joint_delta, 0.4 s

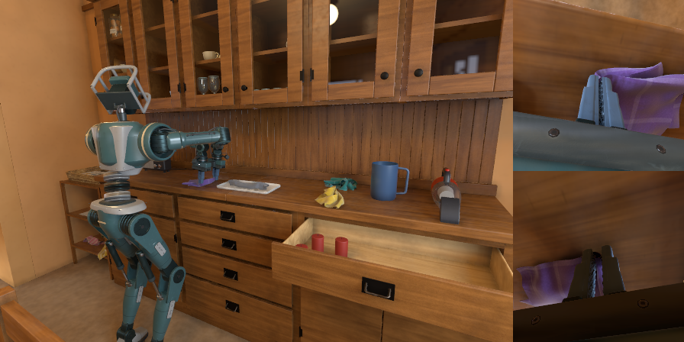R joints 93 32 -108 80 -78 72 46, 525 -155 211, -5 11 -99, -2 -99 -11, 10. L joints 98 -21 -114 65 111 -77 78, 390 -152 218, -4 11 -99, 3 99 11, 2. Torso joints 437. Base. Camera -851 -1266 599, 85 50 -20, 50 -87 -3

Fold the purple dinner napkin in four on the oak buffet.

R505535496546472468503492 L473481519489438487541498 T499
